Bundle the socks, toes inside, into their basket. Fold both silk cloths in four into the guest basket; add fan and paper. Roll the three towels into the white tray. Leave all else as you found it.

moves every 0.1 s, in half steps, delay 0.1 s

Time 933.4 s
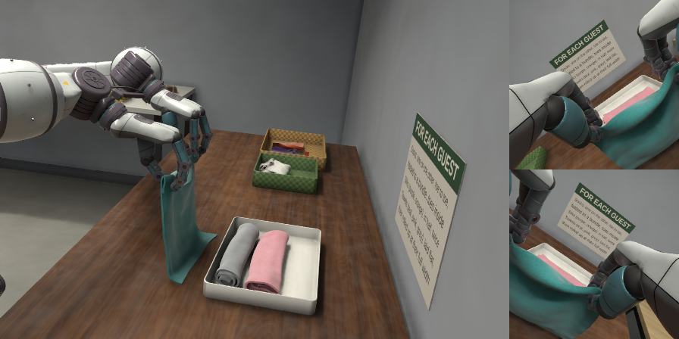C521 R463603487530595494595469490002t523548652i530571654m506569654e352557399 L470600532531595494408531525000t521456654i530437655m505437654e406574655

R463540508501500504500 L462542506501500504500
R464538505 L462540506
R464538505 L463540508e493512510
R463540508500500503500 L462540506502500503500
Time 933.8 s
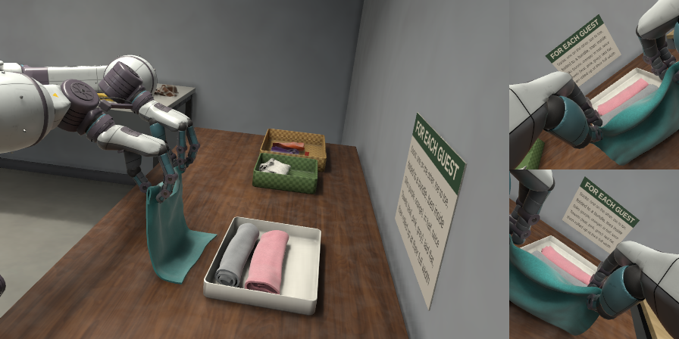C521 R455611489529596495595471490002t523548652i530571654m506569654e351560396 L462609533529595494408530525000t521456654i530437655m505437654e404578657

R463540508e494512492 L460540508
R462540506501500504500e492508493 L460542508501500504500
R462538506 L463542508
R465540507501500504500 L462542506501500504500
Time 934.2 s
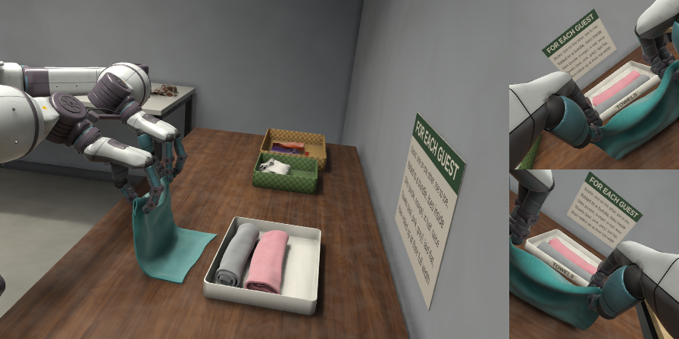C521 R448619490527596495596472490002t523548652i530570654m506569654e349563395 L454617535527596495407528525000t521456654i530437655m505437654e403581660

R465540507 L464542505
R465540507501500504500 L465542507501500504500
R465540507501500504500 L465544507501500504500e494514509
R465540507501500504500 L465540507501500504500
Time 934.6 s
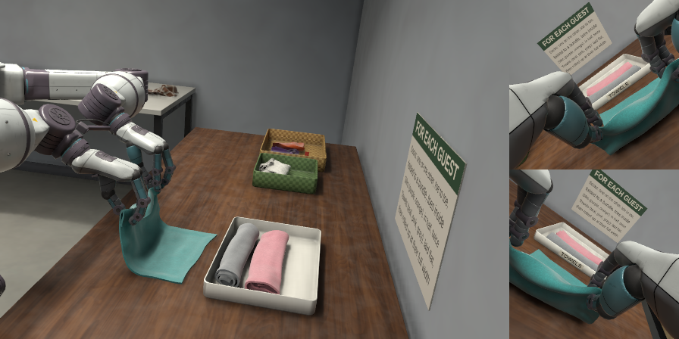C521 R441626491526597495596474490002t523548652i530570654m506569654e349566394 L447625536526597495407526525000t521457654i530437655m505437654e402585661

R465540507501500504500e496510495 L464542505501500504500
R464540505 L465544507501500504500
R464540505501500504500 L463542508501500504500
R460538508500500507500 L460540508502500506500
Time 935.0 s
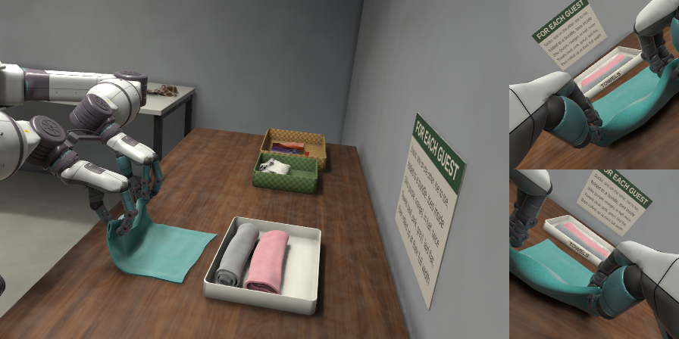C521 R434634493523597496597477490002t523548652i530570654m506569654e348569393 L440633537523597496406523525000t521457654i530437655m505437654e401588663

R456534508500500507500 L455536507502500506500
R453532508500500507500e498510497 L453534508503500508500e498510507
R453530508500500507500e495506496 L453532508502500509500e498506507
R459522509502500509500e498500497 L460522508502500509500
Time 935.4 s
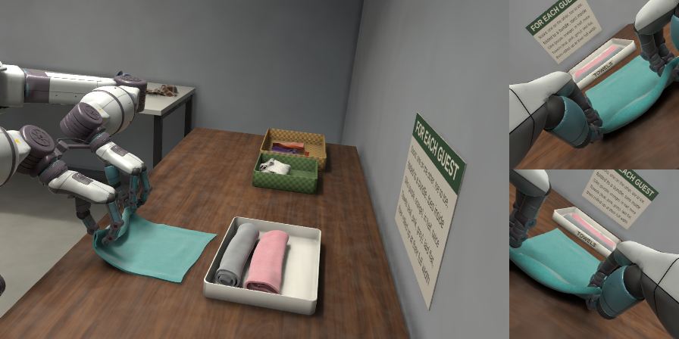C521 R424642494518598496598481489002t522548652i530570654m506569654e347573392 L430642539519598497405519526000t521457654i530437655m505437654e400592664

R465512507502500509500 L466514506502500509500
R469506506502500509500 L471508505503500508500
R469506506500500507500 L474506505502500506500
R481504505 L482504503501500504500
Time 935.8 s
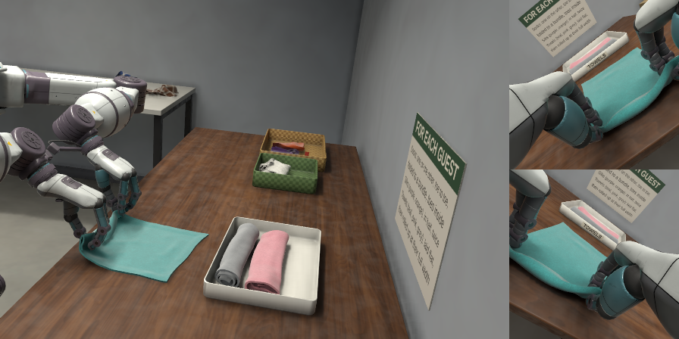C521 R417645496514599498598486489002t522547652i530570654m506569654e346573392 L423644540514599498404514526000t521457654i530437655m505437654e400593664

hold
R500500500 L500500500
hold
hold
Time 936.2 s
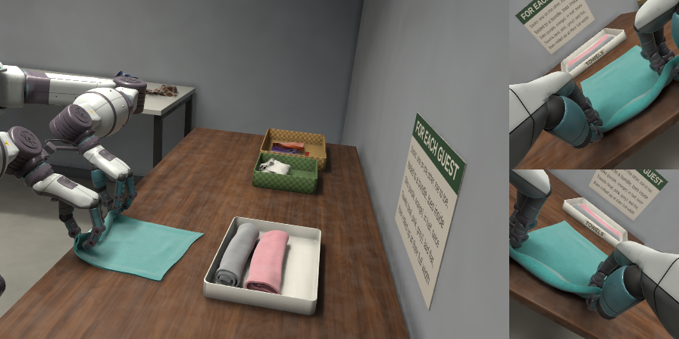C521 R414646496512599498599488489002t522547652i530570654m506569654e346573392 L421645541512599498404512526000t521457654i530437655m505437654e400594664

hold
L500498500
R498498501
L500498500
hold
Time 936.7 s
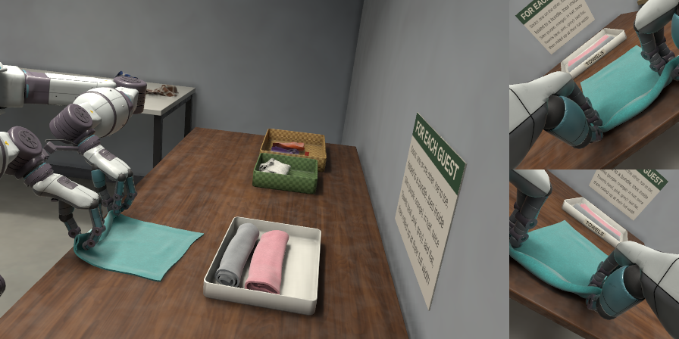C521 R414645496512599498599488489002t522547652i530570654m506569654e346573392 L421645541512599498404512526000t521457654i530437655m505437654e400594664

hold
hold
R508498497502500506500 L509496498500500507500
R514496495503500513500 L519492495503500513500
R516494495503500518500 L525490493503500518500
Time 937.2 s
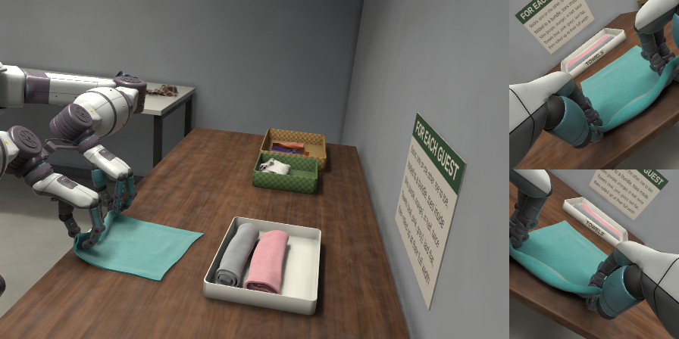C521 R415645496509600498599490489002t522547652i530570654m506569654e346573392 L422644541509600498404509526000t521457654i530437655m505437654e400592664

R516494495505500519500 L528492494503500518500
R519498495506502521500e506482505 L528494494501504522500e504486495
R519500495508504524500 L531498494501506524500e504484495
R521502494509506526500 L532500496502508526500
